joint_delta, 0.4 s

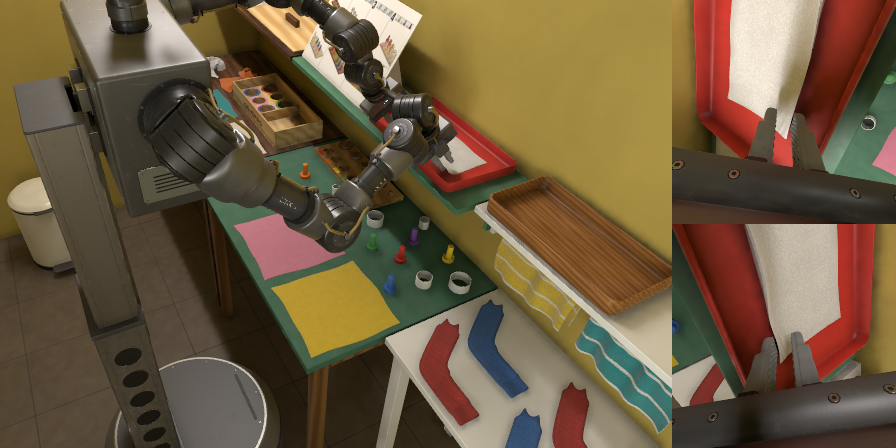R joints 39 -2 -10 90 -29 -93 -51, 697 -150 403, 59 0 -81, 81 0 59, 17. L joints 100 3 -120 79 -54 -20 76, 697 60 403, 59 0 -81, -81 0 -59, 17. Torso joints 945. Base. Camera -99 -981 1155, 39 65 -66, 88 -48 5

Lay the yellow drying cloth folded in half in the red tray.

R477463538605487415468500 L550515516612449475585500 T499 B500500500
